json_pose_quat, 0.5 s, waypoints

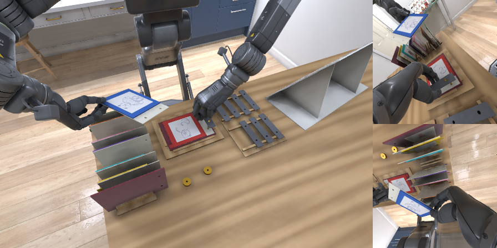R 466 -271 190, -62 71 -34, 23 -26 -94, 0, tips 15 40 124, 24 53 125, 6 54 125, -10 43 56, -22 42 51. L 469 25 50, 1 -4 -100, -12 99 -4, 19, tips 15 -29 124, 24 -64 125, 7 -64 125, -9 -40 60, -20 -38 55. Base. Camera 870 -165 556, -59 18 -79, 30 96 0
{"right": {"position": [0.466, -0.271, 0.190], "rotation": [0.537, -0.767, -0.288, 0.201], "gripper": 0.000, "thumb": [0.015, 0.040, 0.124], "index": [0.024, 0.053, 0.125], "middle": [0.006, 0.054, 0.125], "ring": [-0.010, 0.043, 0.056], "little": [-0.022, 0.042, 0.051]}, "left": {"position": [0.469, 0.025, 0.050], "rotation": [0.005, -0.063, 0.998, -0.022], "gripper": 0.019, "thumb": [0.015, -0.029, 0.124], "index": [0.024, -0.064, 0.125], "middle": [0.007, -0.064, 0.125], "ring": [-0.009, -0.040, 0.060], "little": [-0.020, -0.038, 0.055]}, "base": [0.000, 0.000, 0.000]}

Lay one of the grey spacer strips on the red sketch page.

{"right": {"position": [0.467, -0.271, 0.190], "rotation": [0.537, -0.767, -0.289, 0.200], "thumb": [0.018, 0.063, 0.113], "index": [0.021, 0.041, 0.120], "middle": [0.005, 0.043, 0.119], "ring": [-0.010, 0.042, 0.056], "little": [-0.021, 0.042, 0.050]}, "left": {"position": [0.469, 0.025, 0.032], "rotation": [0.006, -0.058, 0.998, -0.017], "gripper": 0.005, "thumb": [0.016, -0.041, 0.121], "index": [0.023, -0.057, 0.123], "middle": [0.006, -0.058, 0.123], "ring": [-0.010, -0.040, 0.059], "little": [-0.019, -0.037, 0.055]}, "base": [0.000, 0.000, 0.001]}
